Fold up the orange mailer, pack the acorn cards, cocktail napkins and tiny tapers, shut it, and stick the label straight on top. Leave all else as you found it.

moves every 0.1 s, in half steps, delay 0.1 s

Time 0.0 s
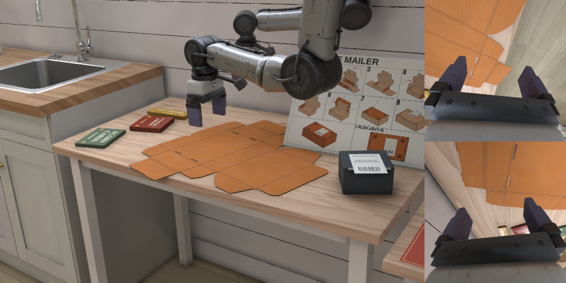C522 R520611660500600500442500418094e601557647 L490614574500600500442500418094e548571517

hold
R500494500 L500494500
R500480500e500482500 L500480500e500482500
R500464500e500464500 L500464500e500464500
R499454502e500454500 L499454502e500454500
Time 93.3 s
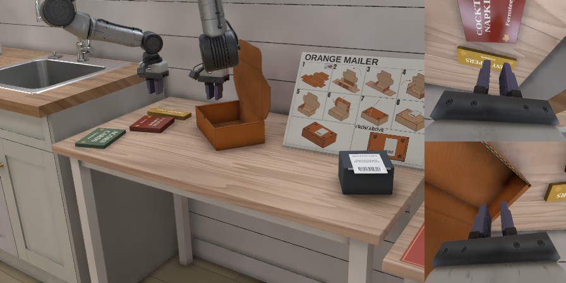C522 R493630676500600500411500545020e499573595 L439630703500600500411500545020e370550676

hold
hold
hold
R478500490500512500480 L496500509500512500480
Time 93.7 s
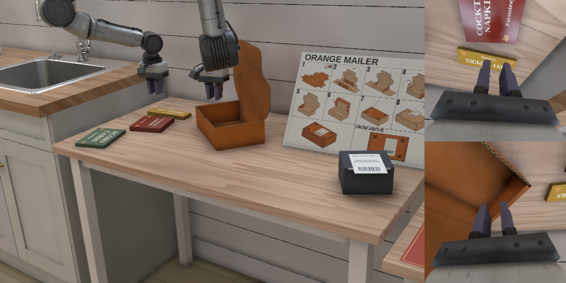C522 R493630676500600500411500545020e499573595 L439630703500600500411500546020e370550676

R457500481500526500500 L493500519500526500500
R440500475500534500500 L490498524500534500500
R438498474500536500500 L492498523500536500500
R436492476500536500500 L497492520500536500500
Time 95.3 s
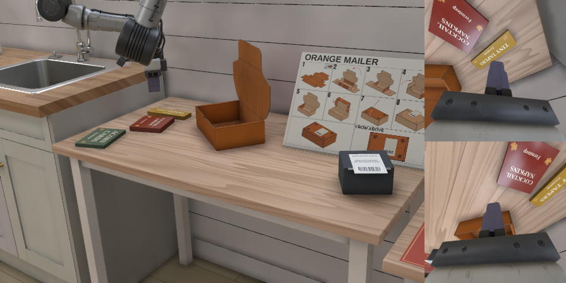C522 R441618665500600500488500599000e448562584 L436618712500600500488500599000e357549712

R436538509500536500500e458482520 L494538492500536500500
R438556509500536500500e462486528 L494556490500536500500
R440570509500536500500e466492535 L491570487498536500500
R444578510500534500500 L491578485498534500500
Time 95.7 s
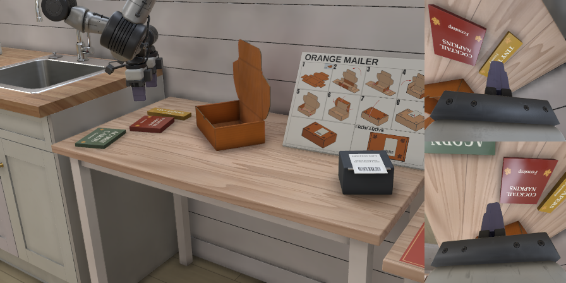C522 R428627667500600500515500599000e438558588 L434628710500600501515499599000e359550719

R452578511500530500500 L491578487500530500500
R469562507502518500500 L494562490500518500500
R487544503502508500500 L497544495500508500500
R498522500 L500522498
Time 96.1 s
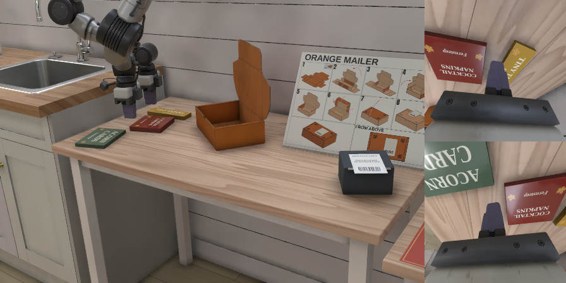C522 R420643669500600500532500595000e434558598 L433643707500600500532500595000e364554722

L500508500
hold
hold
R500500500
Le506500526
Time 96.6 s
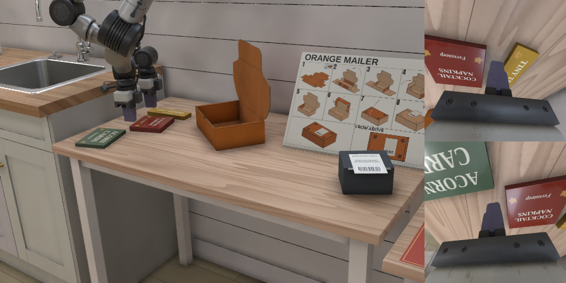C522 R420644669500600500532500595000e434558598 L433644707500600500532500595000e365555722

Le514500551
Le518502560
Le520502559
R502508500 L500506498e521504547
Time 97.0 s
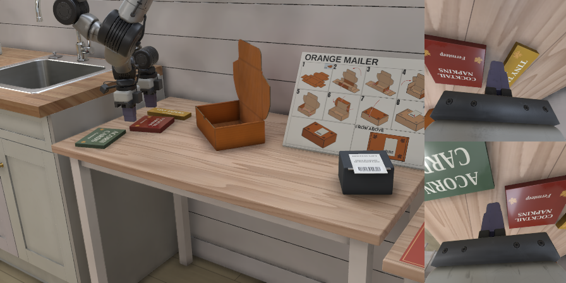C522 R420644669500600500532500595000e434558598 L433644707500600501532499595000e368555733

R508526500 L507524498
R516540504 L510538492
R513542505 L507540487
R507532512e518514527 L500532485
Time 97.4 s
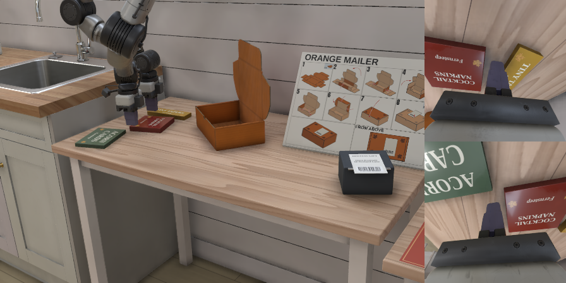C522 R421648669500600500532500595000e436560601 L434648707500600500532500595000e371557734

R504516517e519514521 L494516484
R506492518e514510510 L494494484
R504464509e499498487 L497464489
R502438507e487488472 L498438491
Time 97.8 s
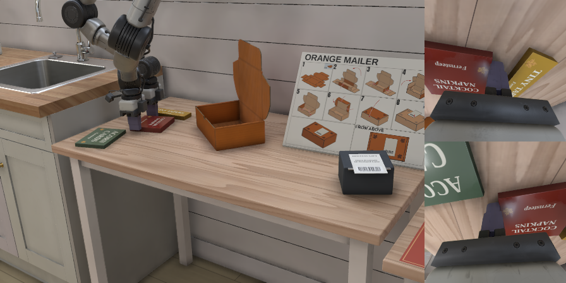C522 R422652672500600500532500595000e439562605 L434652704500600501532499595000e373558731

R505420505e480482464 L499420489
R519416499502496500500e488484458 L510418486498496501500
R547426485502490500500e507494448 L529428474498490501500
R575446472502484500500e529504441 L553448462496484499500
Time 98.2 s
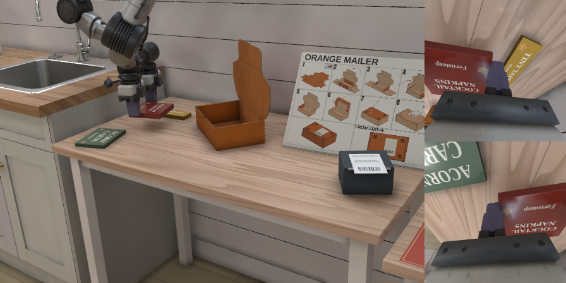C522 R424636671499600499530501595000e437559594 L435636703499600502530499595000e368555732

R595470460502480499500e550512441 L568470451496480499500
R603484458502478499500e564516442 L575484449498478500500
R607492459502476500500e573518446 L575492449498476500500
R607494459502476500500e577514447 L577496447498476500500
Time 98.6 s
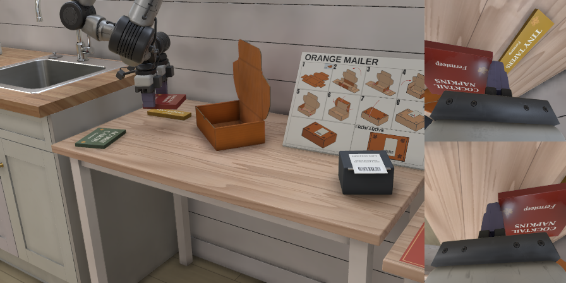C522 R443630661500600499516501599000e449562582 L449630695500600502517498599000e377563720

R607496459502476499500e581510450 L577496447496476499500
R605496459502476499500e585506451 L578498445496476499500
R605498459502476500500e588504454 L576498445498476501500
R607498459502478500500e590498455 L578498444498478501500
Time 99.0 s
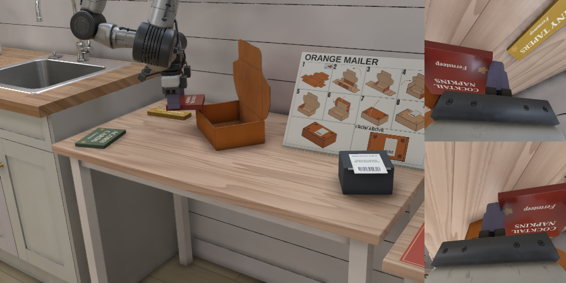C522 R465630652500600499499501600000e466563572 L465630686500600501499499600000e390569707

R607498459504476499500 L578498444498478500500
R605498461504476499500 L578498444498476500500
R602498462502476499500 L576498443498476500500
R595496466502478499500 L573496446496478499500
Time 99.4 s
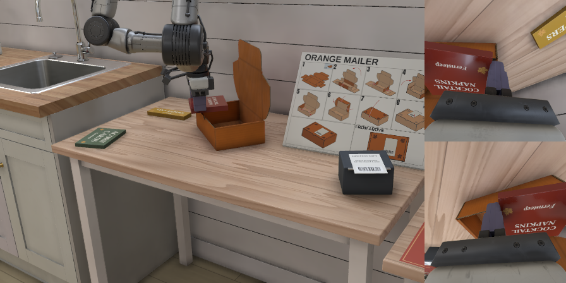C522 R484630643499600499484501599000e480561565 L479630677500600501485499599000e400571697

R577496474502482500500 L558496457496484501500e558504465
R549498486502488500500 L539496469498490501500e544504489
R523498498 L519498482498494500500e523502500
hold
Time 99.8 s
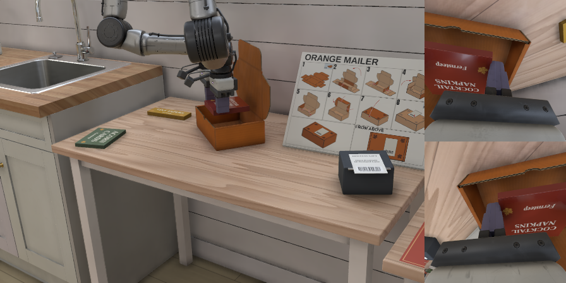C522 R500630636499600498472501596000e493558560 L491629669500600501472499596000e412572690

hold
hold
hold
hold
R496518509 L499520496
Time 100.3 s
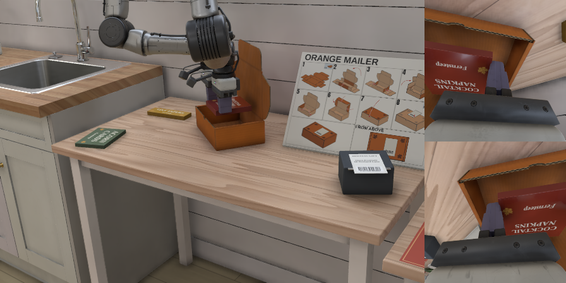C522 R501630636500600498472502596000e494558559 L491629669500600501471499596000e413572690

R496542509 L499542498
R496560509 L499560498
R496568507e498516524 L501568496
R499566506 L501566494
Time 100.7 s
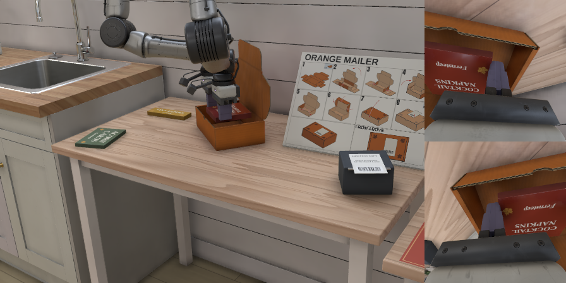C522 R501637636500600498472501596000e493560562 L491637669500600501471499596000e415573691

R499556506 L501556494
R497542505 L501544494
R497530505 L501530494
R500516502 L500516498
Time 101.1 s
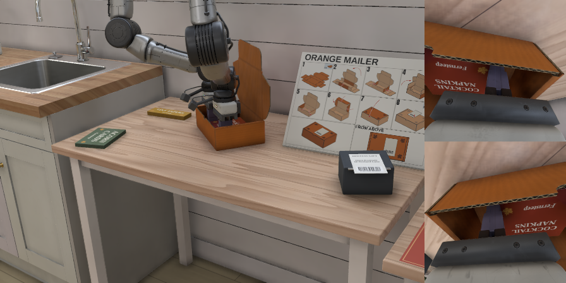C522 R501649636500600499472501596000e493562567 L491649669500600501471499596000e419573692

R500504498 L499504504
R500498492 L496498507
R502492490 L497492512
R502472492 L498472508
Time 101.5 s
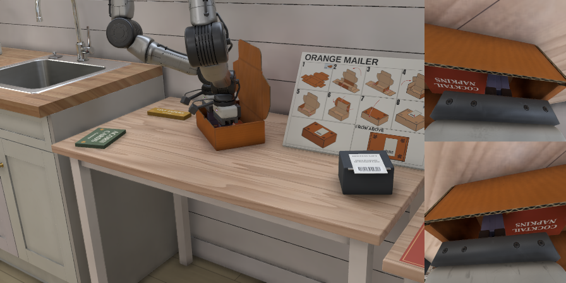C522 R501651636500600499472500596000e493563567 L491651670500600500471500596000e419573692

R500446498 L499446504
R500418498 L500420498
R494408499500502500500 L494408500500502500500
R461430498500506500500e484484473 L468430504500506502500
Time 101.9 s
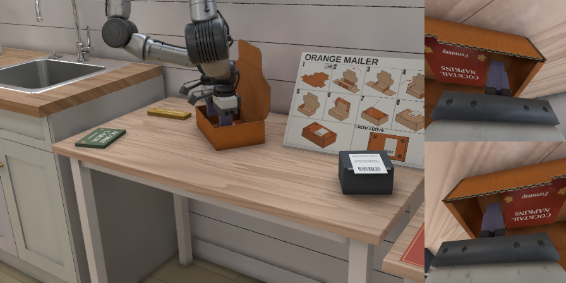C522 R501638635500600500472500596000e493558560 L491638671500600500472500596000e413573692

R424464499500512500500e456492485 L437464511501512502500
R397486499500516500500 L416486514502516500500
R391490497500516500500 L410490512500516500500e422488540
R393486498500516500500 L415488511500516500500
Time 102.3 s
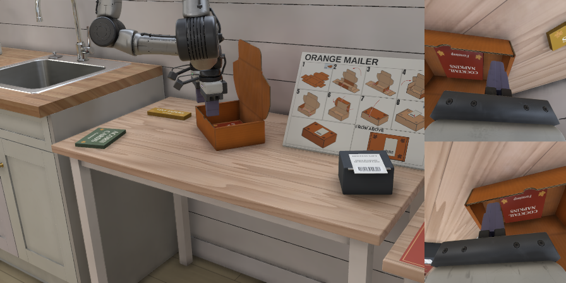C522 R488631634500600500479500598000e485557558 L480631672500600500479500598000e402571695

R397480501500516500500 L417482512500516500500
R395474500500516500500 L417474512500516500500
R395472498500516500500e422478497 L419472510500516500500
R397470499500516500500e426476498 L421472511500516500500
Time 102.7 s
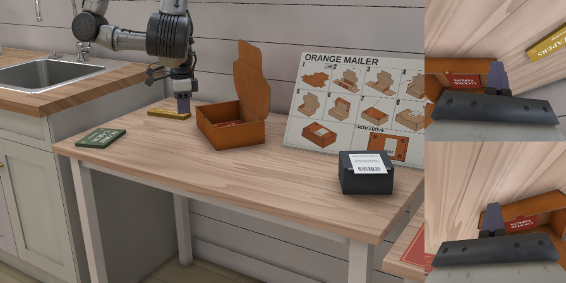C522 R463626634500600500492500600000e464553557 L460626675500600500492500600000e383566705

R399470499500516500500e425472502 L421472509500516502500
R397472501500516500500e424468506 L419474510500516502500
R395478500500516500500e426466508 L419478510500516500500
R395486500500516500500e429468511 L419484510500516500500
